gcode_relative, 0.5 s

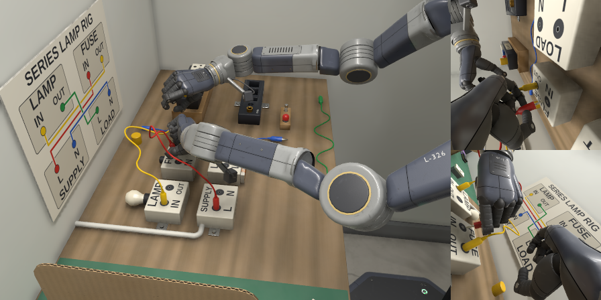R 735 -196 118, 69 25 -68, 33 73 61, 15, tips 17 26 106, 17 68 108, 6 44 74, -10 40 67, -21 39 60. L 713 -96 75, 78 -15 -61, 19 98 0, 0, tips 19 -37 105, 19 -59 107, 6 -45 63, -10 -43 56, -22 -42 51. Base. Camera 467 650 698, 11 -77 -63, -99 -13 -1

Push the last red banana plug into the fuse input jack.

T1 G91 G1 X0.0 Y0.0 Z0.0 A0.0 B0.0 C0.0 S15.2
T2 G91 G1 X0.6 Y1.0 Z-5.6
T2 M100 (thumb) -1.3 0.8 0.9
T2 M100 (index) 0.5 0.1 -0.9
